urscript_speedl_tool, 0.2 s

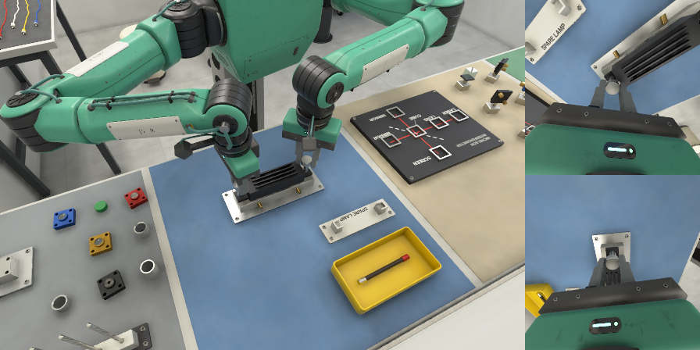R -57 522 386, 1 100 1, -49 0 87, 25. L 95 523 454, 1 100 1, -93 0 37, 25. Base. Camera 606, -1 79 62, 100 1 0

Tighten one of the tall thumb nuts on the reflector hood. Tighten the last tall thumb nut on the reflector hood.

speedl(in_tool([0.000, 0.000, 0.000, 0.01, -0.01, -0.03]), a=5) # right
rq_move(163) # right
speedl(in_tool([0.000, 0.000, 0.000, 0.00, 0.00, -0.08]), a=5) # left
rq_move(163) # left
set_base([0.000, 0.000, 0.00])
